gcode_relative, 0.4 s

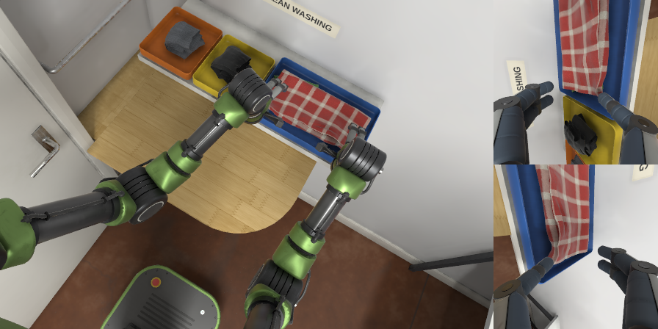R 741 -232 447, 80 9 -59, 58 6 81, 66, tips 0 -43 146, 12 41 147, -12 41 147. L 746 9 448, 79 -14 -60, -59 11 -80, 66, tips 0 42 146, 12 -41 147, -12 -41 147. Base. Camera 205 -110 1284, 37 9 -93, 50 -86 11

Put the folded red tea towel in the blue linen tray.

T1 G91 G1 X2.1 Y-1.1 Z8.6 A-0.3 B-0.9 C0.0 S78.8
T1 M100 (thumb) 0.0 -4.9 0.0
T1 M100 (index) 0.0 5.2 0.0
T1 M100 (middle) 0.0 5.2 0.0
T2 G91 G1 X1.0 Y0.3 Z8.9 A-0.4 B-1.2 C0.0 S79.3
T2 M100 (thumb) 0.0 5.1 0.0
T2 M100 (index) 0.0 -5.2 0.0
T2 M100 (middle) 0.0 -4.8 0.0
